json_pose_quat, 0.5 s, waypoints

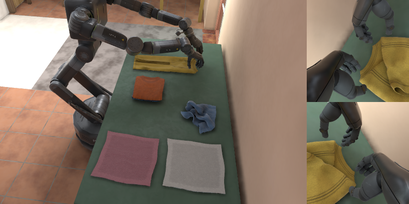R 686 -42 852, 0 0 -100, 81 59 0, 42, tips 15 19 124, 21 75 125, 4 76 125, -12 75 122, -28 78 109. L 680 90 851, 0 0 -100, -84 54 0, 42, tips 15 -18 124, 21 -75 125, 4 -75 125, -12 -76 122, -28 -78 109. Base. Camera 600 -1527 1878, -9 73 -68, 99 14 2
{"right": {"position": [0.686, -0.042, 0.852], "rotation": [0.003, -0.451, -0.892, -0.001], "gripper": 0.042, "thumb": [0.015, 0.019, 0.124], "index": [0.021, 0.075, 0.125], "middle": [0.004, 0.076, 0.125], "ring": [-0.012, 0.075, 0.122], "little": [-0.028, 0.078, 0.109]}, "left": {"position": [0.680, 0.090, 0.851], "rotation": [0.000, 0.478, -0.878, -0.002], "gripper": 0.042, "thumb": [0.015, -0.018, 0.124], "index": [0.021, -0.075, 0.125], "middle": [0.004, -0.075, 0.125], "ring": [-0.012, -0.076, 0.122], "little": [-0.028, -0.078, 0.109]}, "base": [0.000, 0.000, 0.000]}

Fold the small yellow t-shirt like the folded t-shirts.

{"right": {"position": [0.683, -0.041, 0.819], "rotation": [0.000, -0.495, -0.869, -0.001], "thumb": [0.015, 0.018, 0.124], "ring": [-0.012, 0.076, 0.122]}, "left": {"position": [0.677, 0.085, 0.820], "rotation": [0.003, 0.505, -0.863, 0.002]}}
